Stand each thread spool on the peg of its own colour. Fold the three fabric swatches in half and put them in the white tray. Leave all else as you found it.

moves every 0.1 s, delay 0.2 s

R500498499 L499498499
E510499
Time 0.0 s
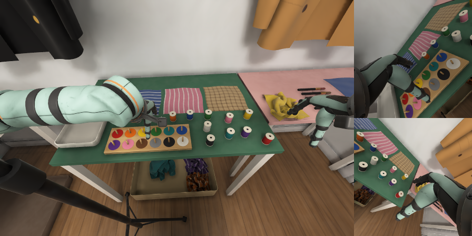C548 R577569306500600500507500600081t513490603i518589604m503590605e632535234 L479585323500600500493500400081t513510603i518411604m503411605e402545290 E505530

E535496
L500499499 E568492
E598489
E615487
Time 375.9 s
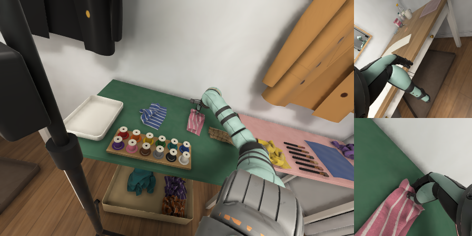C539 R561612410500600500517500599000t514538603i518551604m504548605e592579321 L364581260500600500589500454081t513510603i518411604m503411605e395548175 E445530

R499486494t502518492
R499488495
R500489495
R500490495m501491496
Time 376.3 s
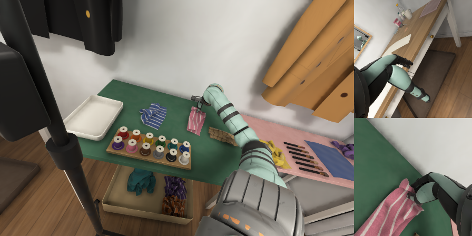C539 R561607408500600500517500599000t514538603i518551604m503547605e593578321 L364581260500600500589500454081t513510603i518411604m503411605e395548175 E445530

R499490495t501518491
R499491496m501490496
R500494497
R500495497
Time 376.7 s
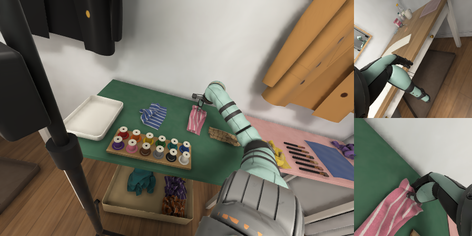C539 R560603406500600500517500599000t514538603i518552604m504548606e595576321 L364581260500600500589500454081t513510603i518411604m503411605e395548175 E445530

hold
hold
Ri499490496
hold
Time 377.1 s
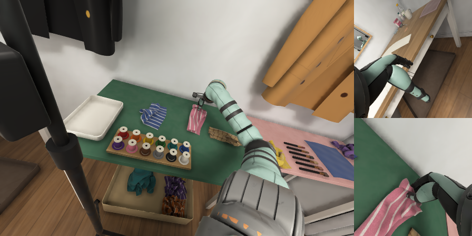C539 R560602406500600500517500599000t514538603i518551604m504547606e595576321 L364581260500600500589500454081t513510603i518411604m503411605e395548175 E445530

hold
R500497498
R500495497
R500494496
R500493495
R499491494500499500500
R498489492
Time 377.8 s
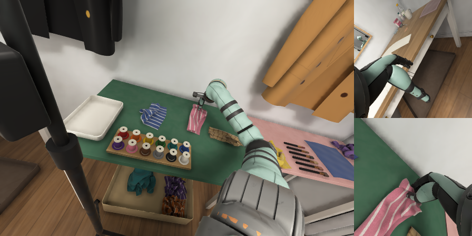C539 R560601405500600500517500599000t514538603i518551604m504547606e595575320 L364581260500600500589500454081t513510603i518411604m503411605e395548175 E445530

R499487491
R499485490
R498483489
R497482489
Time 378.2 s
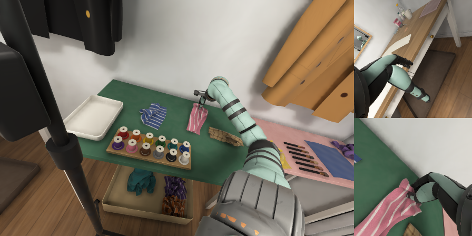C539 R559596401500600500516500599000t514538603i518551604m504547606e597574319 L364581260500600500589500454081t513510603i518411604m503411605e395548175 E445530

R497482489500499500500
R497481489
R497480489
R497480490
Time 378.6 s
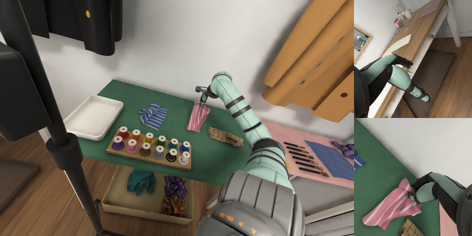C539 R558589397500600500515500599000t514538603i518551604m504547606e598571319 L364581260500600500589500454081t513510603i518411604m503411605e395548175 E445530

R497480490
R497480491500499500500
R496481491
R496481492
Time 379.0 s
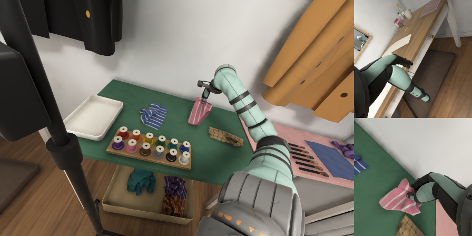C539 R556580393500600500515500599000t514538603i518551604m504547606e600566319 L364581260500600500589500454081t513510603i518411604m503411605e395548175 E445530

R497481493
R497483493499499500500
R497485494
R497487495
